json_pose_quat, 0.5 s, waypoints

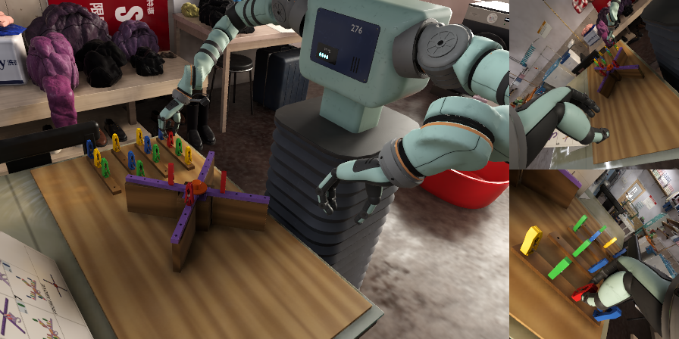R 311 -435 72, 0 0 -100, 100 -1 0, 5, tips 13 26 104, 13 51 105, 6 36 59. L 417 336 341, 0 -1 -100, -34 94 0, 31, tips 12 -18 104, 18 -61 105, 4 -62 105. Base. Camera 831 577 703, -56 -62 -55, -78 62 9
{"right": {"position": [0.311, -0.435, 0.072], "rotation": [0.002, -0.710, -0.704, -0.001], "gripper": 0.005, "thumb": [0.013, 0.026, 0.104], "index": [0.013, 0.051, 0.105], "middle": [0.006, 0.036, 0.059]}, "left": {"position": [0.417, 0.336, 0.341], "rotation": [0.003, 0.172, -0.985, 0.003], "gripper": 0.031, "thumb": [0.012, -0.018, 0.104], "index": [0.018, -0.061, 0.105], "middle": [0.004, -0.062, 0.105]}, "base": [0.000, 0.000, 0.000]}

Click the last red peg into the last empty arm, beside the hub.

{"right": {"position": [0.315, -0.418, 0.133], "rotation": [0.000, -0.661, -0.750, 0.002], "gripper": 0.000, "thumb": [0.014, 0.033, 0.102], "index": [0.014, 0.044, 0.103], "middle": [0.006, 0.036, 0.055]}, "left": {"position": [0.416, 0.336, 0.341], "index": [0.018, -0.060, 0.105]}}
